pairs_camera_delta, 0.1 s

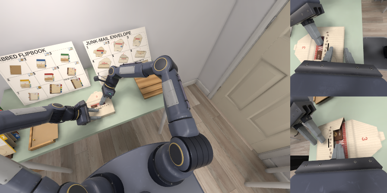R -278 42 797, -49 82 30, -38 -51 77, 0. L -281 105 738, 52 14 84, 38 84 -38, 36. Base. Camera 702, 0 -57 -82

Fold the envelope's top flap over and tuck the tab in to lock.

R: position x=-1 y=-3 z=-4 rotation rx=+1.9 ry=+0.0 rz=+0.0 | L: position x=+0 y=+0 z=+1 grip=-1 | base forward=+0 left=+0 turn_left=+0.0
